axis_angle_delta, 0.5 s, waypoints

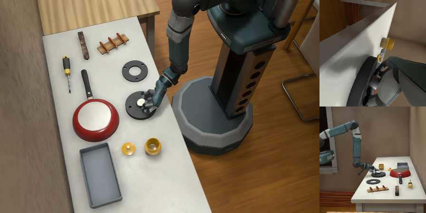R 561 163 23, 81 -29 -51, 35 93 3, 20, tips 15 23 107, 17 70 108, 6 45 63. Base. Camera 793 875 1293, -21 -46 -87, -92 39 2

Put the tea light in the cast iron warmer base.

position: 0.4 -0.3 0.4; rotation: -0.44 0.89 -0.11 0.4; gripper: 0.5; thumb: 0.3 0.5 -0.2; index: 0.1 -0.6 -0.2; middle: 0.0 0.0 0.0
